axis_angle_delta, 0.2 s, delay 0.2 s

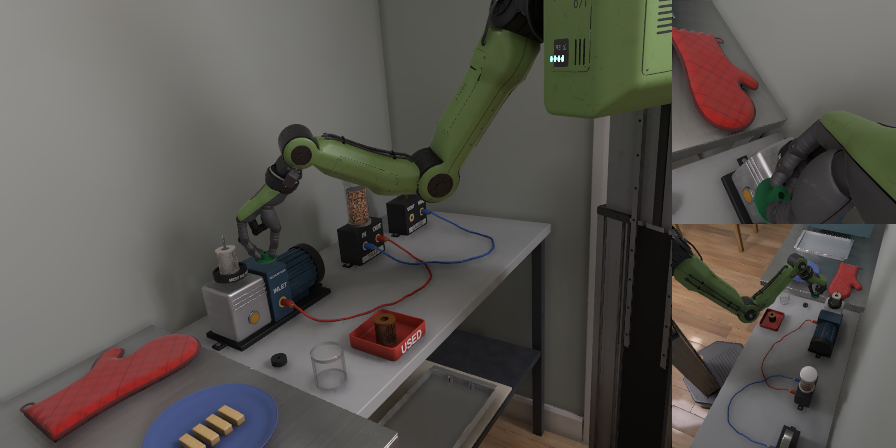R 580 -312 203, -5 -3 -100, 89 -45 -3, 12, tips 15 33 124, 23 60 125, 6 60 125, -10 42 56. Base. Camera 696 637 560, -26 -91 -32, -94 31 -13

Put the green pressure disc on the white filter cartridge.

position: 4.9 -5.2 6.1; rotation: 0.05 -0.17 -0.98 8.6; gripper: 0.0; thumb: 0.1 1.6 -0.5; index: -0.1 -0.8 -0.3; middle: -0.1 -0.8 -0.3; ring: 0.0 0.0 0.0
base: 0.0 0.0 0.0
